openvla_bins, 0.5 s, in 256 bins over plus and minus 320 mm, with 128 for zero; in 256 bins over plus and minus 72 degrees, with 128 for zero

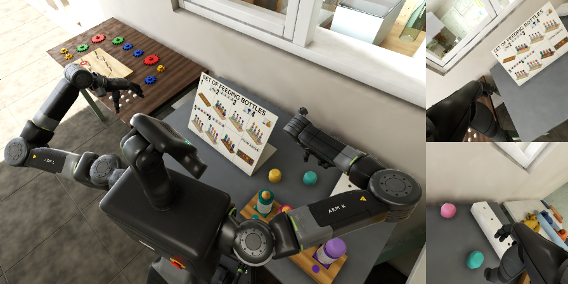R 393 72 918, 10 59 80, 97 12 -20, 67, tips 15 6 124, 24 88 125, 6 88 125, -10 40 66, -22 39 59. L -340 -160 1000, 10 58 81, -72 60 -34, 96, tips 15 12 123, 21 -106 124, 4 -106 125, -13 -107 122, -28 -104 102. Base. Camera 974, -10 -58 -81

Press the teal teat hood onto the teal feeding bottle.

131 144 150 130 136 139 181 128 128 128 128 128 128 128 128 128 128 128 128 128 128 128 128 128 128 128 128 128 255 128 128 128 128 128 128 128 128 128 128 128 128 128 128 128 128 128 128
